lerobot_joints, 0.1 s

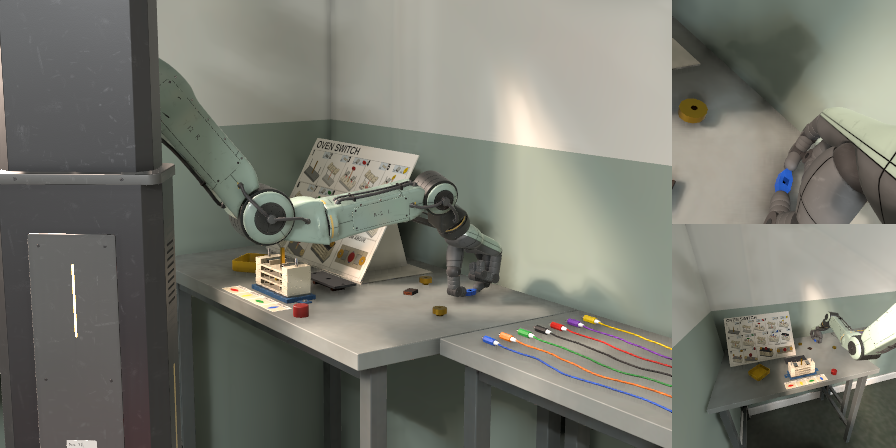R joints 64 32 67 13 -62 -21, 444 -609 3, 2 -2 -100, 71 -71 3, 16, tips 22 32 129, 23 80 130, 8 53 79, -14 49 70. Torso joints 622. Base. Camera -1643 -488 545, 98 7 -19, 7 -100 0
{"j1.pos": 64.0, "j2.pos": 31.8, "j3.pos": 67.4, "j4.pos": 13.2, "j5.pos": -62.5, "j6.pos": -21.3, "grip.pos": 14, "thumb_x.pos": 22.3, "thumb_y.pos": 31.7, "thumb_z.pos": 128.7, "index_x.pos": 23.5, "index_y.pos": 80.0, "index_z.pos": 130.3, "middle_x.pos": 8.1, "middle_y.pos": 52.7, "middle_z.pos": 78.7, "ring_x.pos": -13.7, "ring_y.pos": 49.5, "ring_z.pos": 70.0, "t1.pos": 622.3, "forward.pos": 0.0, "left.pos": 0.0, "turn_left.pos": 0.0}

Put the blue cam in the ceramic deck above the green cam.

{"j1.pos": 63.6, "j2.pos": 30.5, "j3.pos": 71.3, "j4.pos": 12.5, "j5.pos": -64.8, "j6.pos": -20.0, "grip.pos": 10, "thumb_x.pos": 22.6, "thumb_y.pos": 33.2, "thumb_z.pos": 128.0, "index_x.pos": 24.0, "index_y.pos": 76.8, "index_z.pos": 129.0, "middle_x.pos": 8.1, "middle_y.pos": 53.2, "middle_z.pos": 78.1, "ring_x.pos": -13.7, "ring_y.pos": 50.5, "ring_z.pos": 69.2, "t1.pos": 622.3, "forward.pos": -0.1, "left.pos": 0.0, "turn_left.pos": 0.0}
